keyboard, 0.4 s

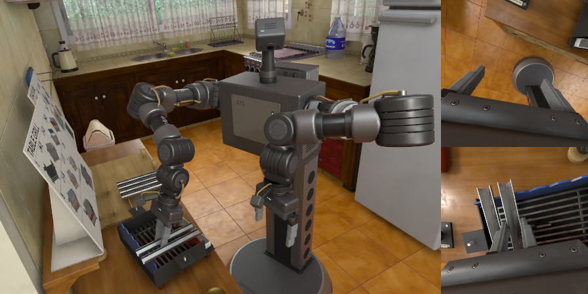R -235 667 716, -28 93 -23, -63 0 78, 23. L 97 580 639, -7 100 -1, -56 -3 83, 110. Base. Camera 785, -4 45 89, 100 8 0

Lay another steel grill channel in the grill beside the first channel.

R> w1 z15
